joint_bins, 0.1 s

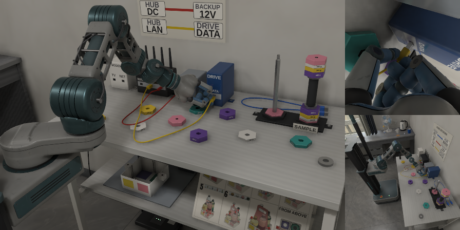R joints 55 -67 48 104 48 -5 81, 672 -281 848, 54 -64 -55, -7 -68 73, 0, tips 0 -18 159, -22 0 87, 0 -18 116, 11 0 139. Torso joints 545. Base. Camera -444 -808 1442, 75 48 -47, 50 -86 -7

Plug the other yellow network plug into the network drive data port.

128 129 128 127 128 128 127 0 128 128 128 128 128 128 128 128 128 128 128 128 128 128 128 128
